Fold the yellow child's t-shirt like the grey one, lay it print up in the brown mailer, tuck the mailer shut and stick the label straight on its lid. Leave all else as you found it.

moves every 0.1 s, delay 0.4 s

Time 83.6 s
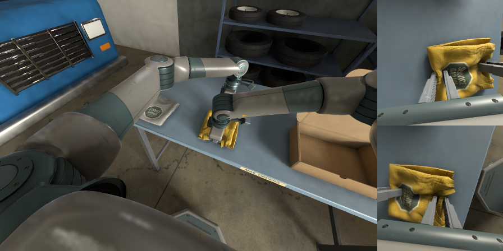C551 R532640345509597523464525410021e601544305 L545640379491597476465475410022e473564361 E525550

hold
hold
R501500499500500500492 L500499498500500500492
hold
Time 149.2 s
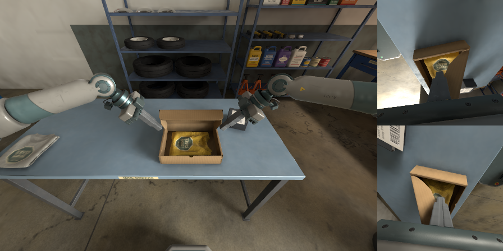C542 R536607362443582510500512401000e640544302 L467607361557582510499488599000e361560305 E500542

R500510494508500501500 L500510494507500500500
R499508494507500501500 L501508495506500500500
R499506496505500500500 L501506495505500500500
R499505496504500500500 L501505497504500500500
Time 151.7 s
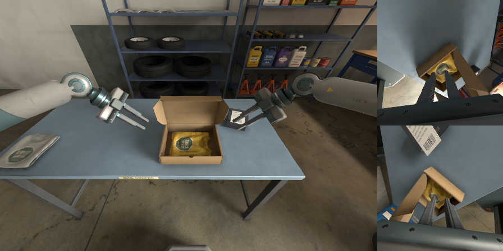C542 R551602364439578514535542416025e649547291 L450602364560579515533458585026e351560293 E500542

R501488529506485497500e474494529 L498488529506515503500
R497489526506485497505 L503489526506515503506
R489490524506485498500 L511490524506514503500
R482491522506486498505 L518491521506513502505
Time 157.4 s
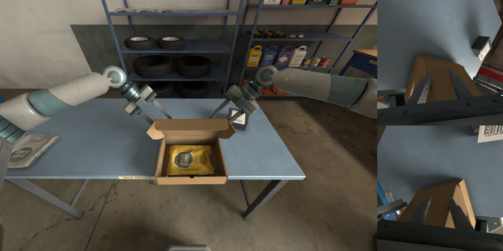C542 R529605367443582499573551454054e631547311 L473605366557582501571449548055e369562312 E500542

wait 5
R504496502499502499500 L495495504501504500497e502496502
R508494506498504498497 L489492508502507500500
R512491509497505496500 L484489513502510500500
R513491511496506496497 L482488514502511500494
R514490511496506495500 L481488513503512500500
R515491510495507495497 L482489511503513500497
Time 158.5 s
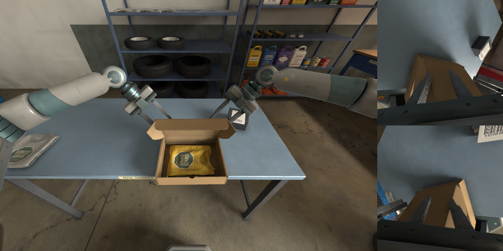C542 R529604367443582499573550454054e631546311 L472604367557582500572449548052e369562313 E500542

R515491508496507495500 L484492507504513501500
R515492507496508495497 L486494502503514501496
R514494504495508494500 L487496499504515501500
R513496501495508494496 L488497497503516501496
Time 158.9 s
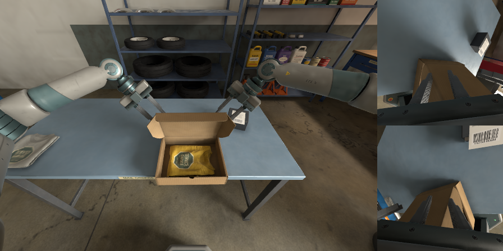C542 R533602371446584499572545447049e630544312 L467601371557582495577448537046e370560314 E500542

R513496500495508494500 L488498497504516500500
R513497498495508494496 L488498497504516500496
R513498497494508494500 L488498497504516500500
R512498496494508493496 L489498496504517501495
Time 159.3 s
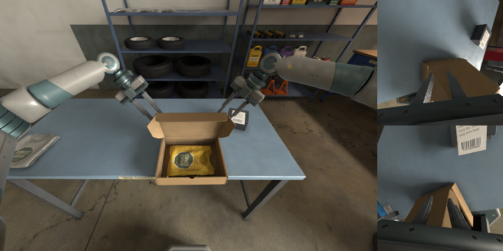C542 R538600374452587499570538439043e629541312 L462599373555583490582448522039e372560315 E500542

R512498496494509493500 L490498496504518501500
R512498496494509493496 L491499496504518501496
R512498496494509493500 L491499496504518501500
R511498495494509493495 L491499496504518501495e511496508
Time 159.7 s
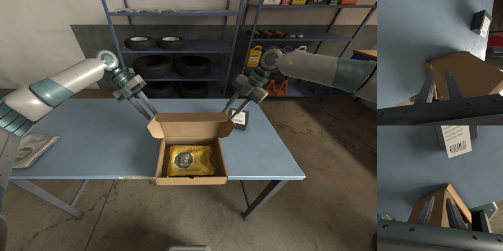C542 R543599374458591498566529430035e629538312 L458599372553583483585447504031e373560316 E500542

R510499494494510493500 L492499496504518501500e510495507
R509499494494510493496 L493499495504519500497
R507500493494510493500 L494500495504519501500
R505498493494509493497e490489505 L495499494504519501500
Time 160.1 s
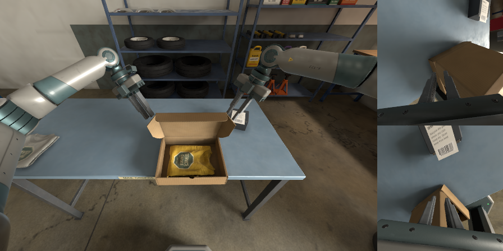C542 R547599373464593495560519422027e628535312 L454599371548585476584448484022e376559318 E500542

R504500490494509493500 L496499493504519501500
R503500487494509493497 L496500490504519500496
R503500484494510493500 L496500487504519500500
R503500482494510493497 L496500484504518500500e501494501
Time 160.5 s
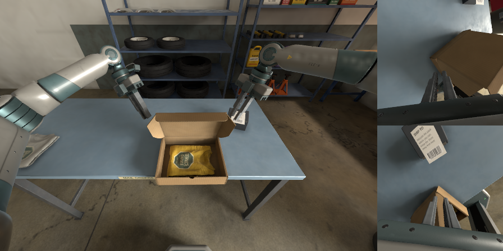C543 R550598371472596492550507414015e626531313 L452598370541586470578450461014e379558320 E500542

R503500481494509493500 L496500482504518501500e500493500
R502501479494509493500 L496500481504518501500e498489499
R502501479494509493500 L497501480504518501500e498491499
R502502480494509493492e496499502 L497501480504518500497e497490498
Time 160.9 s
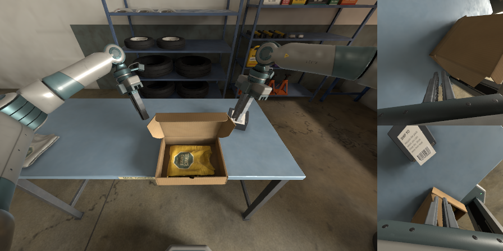C543 R551599368478597488542498409012e624529313 L450599368534588466569452445010e380558321 E500542

R502501482494509494500e494496503 L497500480504517500500e498492498
R501501483494508494500e494496503 L497501481503517500492e498491498
R501500485494508494500 L497501482503516501500e499492499
R501501487494508494500 L497501484503516501500e499494499
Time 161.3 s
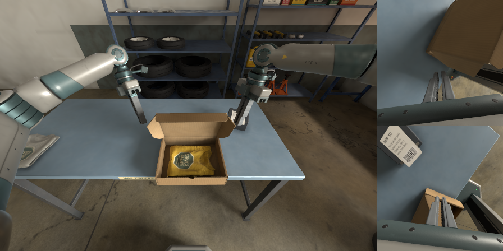C542 R552600362484597483532489406008e624526313 L449600362526590464556456430010e379555321 E500542

R500502490495508494500 L498501486503516500500e502492501
R498502491495508495500 L499501488503515500500e501489500
R497502492495507495500 L501502489503514500500e504490502
R496501493496507495500 L503501490503514500500
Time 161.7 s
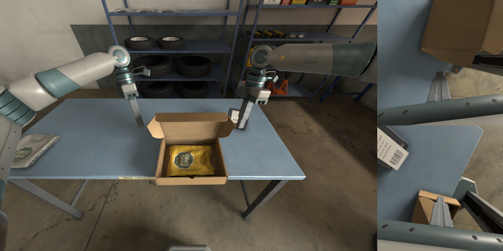C542 R552600356489597478521480404000e622524313 L448600356519591464541459418000e378551320 E500542

R496502493496506495500 L506502491503513500500
R495502494496506495500 L507502492503512500500
R494502495496506496500 L508503493503511501500
R495502496497505496500 L507503494502510500500
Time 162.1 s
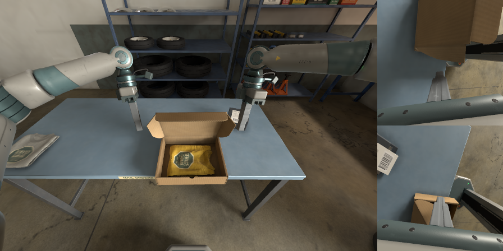C543 R552600353493596473511474404000e620523315 L448600352512593464526462411000e377547319 E500542

R497501497498504497500 L505502495501507500500
L503500497501504500500
hold
hold
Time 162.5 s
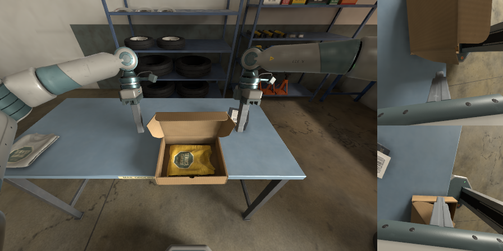C542 R551601351497595469502469405000e616522317 L450601349506594466513466407000e379546320 E500542

L500499499
hold
R498500498 L502500499
R497502497501500500500 L506502498501500500500
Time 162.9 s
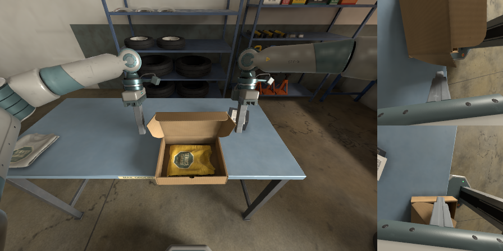C542 R550601351498594467498467406000e615522318 L451601348504594467507467406000e380547321 E500542

R494503496 L510503498
R492502497 L511502498
R491500497 L511500499501500500500
R491500498501500501500 L509500498
R492500498 L508500498
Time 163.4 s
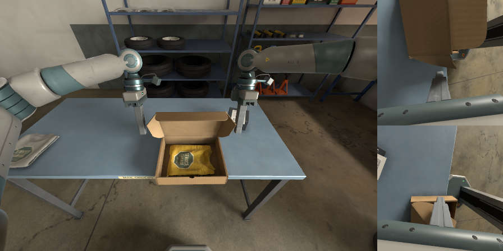C542 R549602351498594467498467406000e615522318 L452602348504595468506467406000e380547321 E500542

R493500497500500500500 L507500497499500500500
R494499498499500500500 L507499498
R494499499498500500500 L506499499498500500500
R493499500497500500500 L506499500497500500500
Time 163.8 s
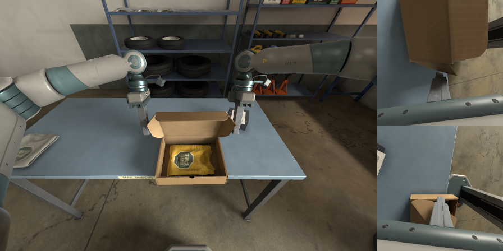C543 R546602350498595468498468405000e613522319 L456602348504595468506468405000e383547322 E500542

R493499501496501500500 L506499501497500500500
R493498502496501500500 L507498502496500500500e512500507
R493498502496500500500 L507498503496500500500e513495507
R493498502497500500500 L507498502496500500500e512492506
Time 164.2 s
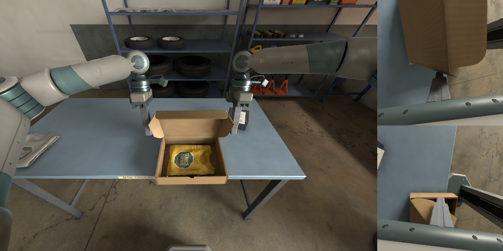C542 R544602350498594467498467406000e612522320 L458602348504594467506467406000e384547324 E500542

R492499501497500500500 L507499502497500500500e511491505
R492498501497500500500 L508498502498500500500e511493505
R492498500 L509498501e511495505
R492499500 L509499500499500500500
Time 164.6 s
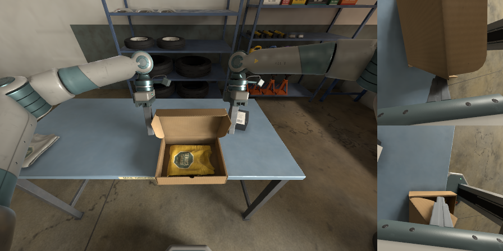C542 R542603351498593462498462407000e609524322 L460603349504593462506462408000e388548326 E500542

R492499499 L508499499
R493499499 L507499499
R494499499 L506499499
R495499499 L505499499
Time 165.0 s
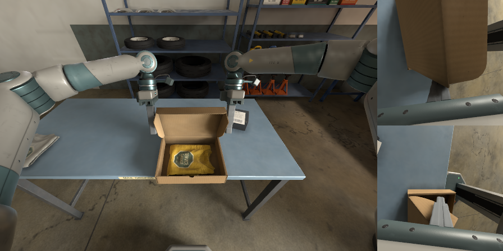C543 R540603351498591459498459409000e605524324 L463603350504592460506460409000e391545327 E500542

R496499499
R496499499 L503499498
hold
hold
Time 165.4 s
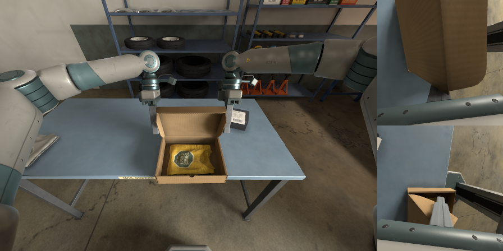C543 R537603351498591459498459409000e604525325 L465603350504591459506459409000e393545328 E500542

hold
R498499499500500500500 L503499500500500500500
R497499500500501500500 L503499501500499500500
R497499503 L503499503
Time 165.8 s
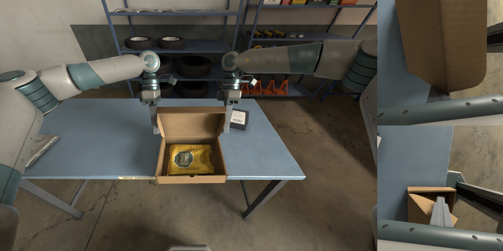C543 R537603351497591459497459409000e603525325 L465603350504591459506459409000e393545328 E500542

R497499506500502500500 L503499506500498500500
R497499508 L503500508
R497499510500502499500 L503500511500498500500
R498500512 L503500512
R498500514501501500500e488501506 L503500514501499501500
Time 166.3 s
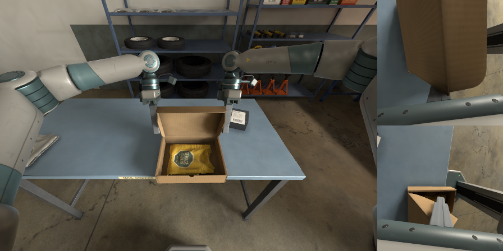C542 R536603352496591459496459409000e603525325 L466603350505591459507459409000e393545328 E500542

R498500515501501500500 L503500515501499501500
R498500515502501500500 L502500515502499501500
R498501514503500499500 L502501514503500501500
R498501514504499499500 L502501514504501501500
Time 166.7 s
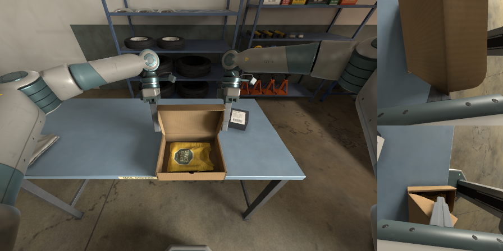C542 R536603355495591459494459409000e602526326 L466603354507591459509459409000e394545329 E500542

R498501513505499500500 L502501512505501500500
R498501512505500500500 L502501512505501500500
R499502510506500500500 L502502511506500500500
R499502509507499500500 L502502510507500501500
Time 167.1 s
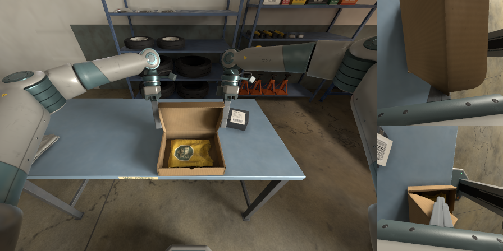C543 R536603360494592461493460409000e600526327 L466603359508592461511460409000e397546330 E500542

R499503508507499500500 L502503508507501501500
R499503507507499500500 L502503507507501501500
R499504505507499500500 L502504505507501500500
R499505504507500500500 L502504504507501500500
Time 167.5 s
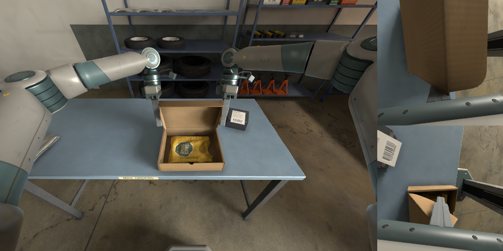C543 R536604365493594466493466406000e599526327 L466604364508594466510465407000e397546330 E500542

R499505502507500500500 L502505502507501500500e495498497
R499505500507500500500 L502505500507500500500
R499505498506499500500 L502505498507500500500
R499505496505499500500 L502504497506500500500
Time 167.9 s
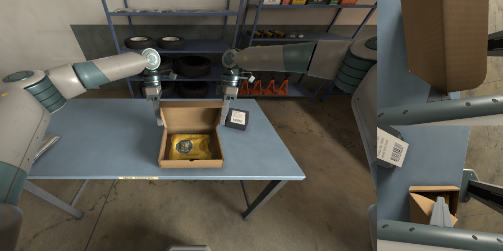C543 R536605368493596472494472404000e600526327 L466606366508596472510472405000e396545330 E500542

R499504496505499500500 L502504496505501500500
R499504495 L502504495504501500500
R499503496503500500500
R499502496 L501502496
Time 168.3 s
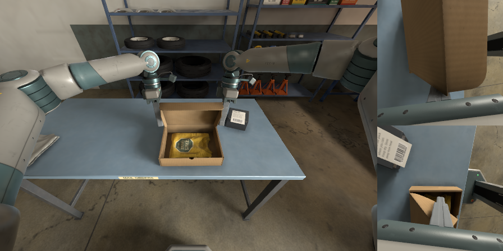C542 R536607368493598479494479402000e603525326 L466607367508598480510479403000e394545328 E500542

L501501497501500501500
hold
hold
R499500499
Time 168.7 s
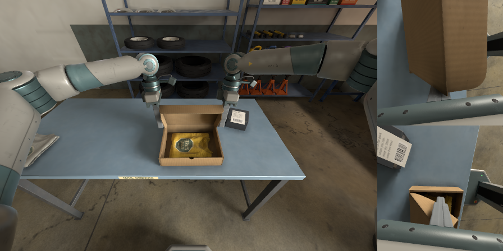C542 R536608367493598484494484402000e605525324 L467609366508598485510484402000e391545327 E500542

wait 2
R499501499501499499500 L502500499501501500500
R499502498502499499500 L502501498502501500500
R499503498504499500500 L502503498504501500500
R499505498505500500500e502497498 L502504498505500500500
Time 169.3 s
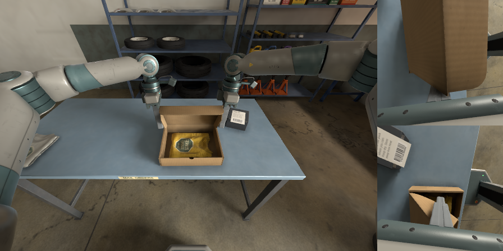C542 R536609367492599485494484401000e606525324 L466609365508599485510485402000e391545327 E500542

R499506498507500500500 L502506498507500500500
R499508497508500499500 L501508498508500500500
R499509497509500499500 L501509498509500501500
R499509498509500500500 L501509498509501501500
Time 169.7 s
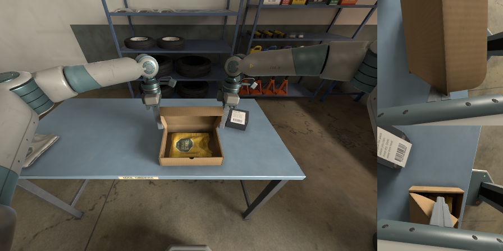C542 R536610367493599488494487401000e606524324 L467610365508599488510487401000e390545327 E500542

R499509498509499500500 L502509498509501501500
R499509499509499500500 L502509498509500500500
R499509499508499500500 L502509498508500500500
R499509499508500500500 L501509499508500500500
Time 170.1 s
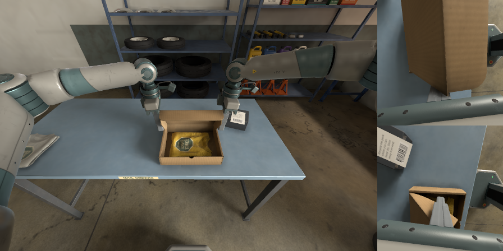C542 R536613366493600498494498400000e609523322 L466613365507600498510498401000e387546325 E500542

R499508499507500500500 L501507499507501501500
R499506499506500500500 L501506499505501501500
R499505499504500499500 L502505499504500500500
R499504499503500499500 L502504499503500500500
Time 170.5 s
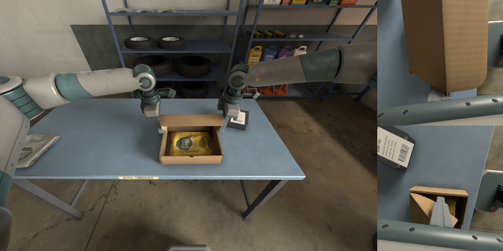C542 R536616366492599508494507400000e612523320 L467616365508599508510507401000e384547324 E500542

hold
R499501499501499500500
hold
hold
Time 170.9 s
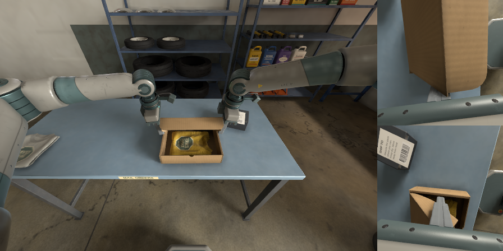C542 R536617366492599513494513401000e613523320 L467617365507599513510513401000e383548323 E500542

hold
R499501498501500499500 L501501499501500501500
R499502498502500499500 L501502499503500501500
R499504498504500499500 L501504498504501500500
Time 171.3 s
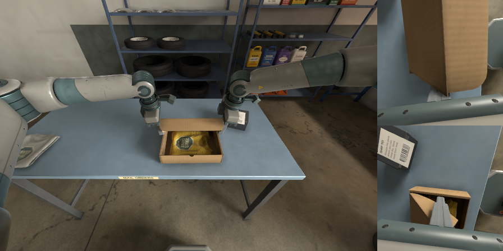C542 R536618366492599514494514401000e613523319 L467618365508599515510514401000e383548323 E500542

R499506498505500500500 L501505498505501500500
R499507498507500500500 L501507498507500500500
R499509498508500500500e499501501 L501509498508500501500
R499510498508499499500 L501510498509500501500
R499510498508499500500 L501510498509500501500
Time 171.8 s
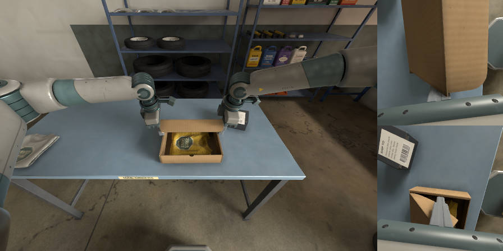C542 R536618366493598517494517402000e613523319 L467619365507598518510517402000e382549323 E500542

R499510498508499500500 L502510499508500500500e500506500
R499509499508500500500 L502509499508501500500e500505500
R499508499507500500500 L502508499507501500500
R498506499506500500500 L502506499505501500500
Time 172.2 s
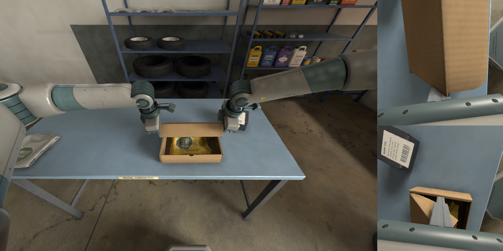C542 R536622366493596526494525403000e614523319 L466622364507596526510526404000e381550322 E500542

R499505499505500500500 L501505499504500500500
R499504499 L501504499503500501500
hold
hold
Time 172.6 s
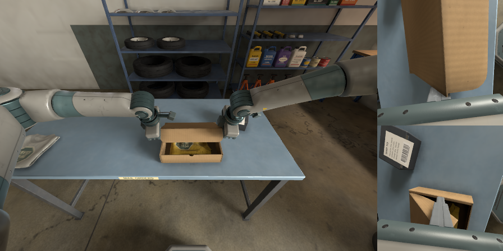C542 R536625366492594534494534406000e615526319 L467625364507593535510534406000e380553321 E500542

hold
R499500499
hold
hold
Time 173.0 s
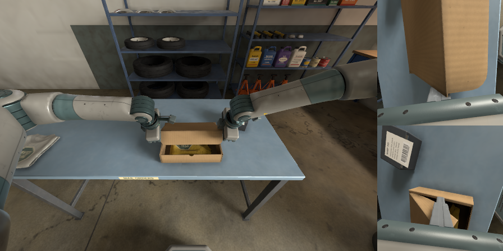C542 R536627366492592538494537407000e615527319 L467627364507592538510537408000e380554321 E500542

R506498499 L500500499
R513495498499499500510 L499500499
R517488497498499500509 L498500499
R517480495496499501506 L497499499
R514470494495499502500e514483482 L497499499501500500500
R510463493494499503512e512479481
R505458492493499503500
